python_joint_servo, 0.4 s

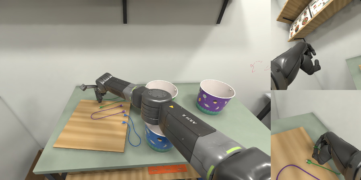R joints 79 3 -83 28 67 -45 30, 722 -70 25, -1 12 -99, 100 5 0, 0, tips 18 36 105, 19 56 107, 6 45 63, -10 42 56, -22 42 51. L joints 61 74 -59 124 1 -39 88, 548 270 284, 77 -20 -61, -62 0 -78, 9, tips 18 -30 106, 18 -64 107, 6 -43 74, -10 -40 66, -22 -39 60. Torso joints 302. Base. Camera 90 -33 566, 72 -33 -61, -40 -92 2
right.servo_j([1.372, 0.059, -1.441, 0.493, 1.162, -0.789, 0.524])
right.gripper.move(0.000)
right.move_thumb(0.018, 0.036, 0.105)
right.move_index(0.019, 0.056, 0.107)
right.move_middle(0.006, 0.045, 0.063)
right.move_ring(-0.010, 0.042, 0.056)
right.move_little(-0.022, 0.042, 0.051)
left.servo_j([1.064, 1.288, -1.034, 2.170, 0.019, -0.681, 1.535])
left.gripper.move(0.009)
left.move_thumb(0.018, -0.030, 0.106)
left.move_index(0.018, -0.064, 0.107)
left.move_middle(0.006, -0.043, 0.074)
left.move_ring(-0.010, -0.040, 0.066)
left.move_little(-0.022, -0.039, 0.060)
torso.move(0.302)
base.move(0.000, 0.000, 0.000)

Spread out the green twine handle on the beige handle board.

right.servo_j([1.442, 0.054, -1.738, 0.486, 1.437, -0.716, 0.549])
right.move_thumb(0.020, 0.052, 0.097)
right.move_index(0.022, 0.041, 0.098)
right.move_ring(-0.011, 0.042, 0.056)
right.move_little(-0.022, 0.041, 0.051)
left.servo_j([1.061, 1.288, -1.034, 2.170, 0.016, -0.681, 1.538])
left.move_index(0.017, -0.064, 0.107)
left.move_little(-0.021, -0.039, 0.059)
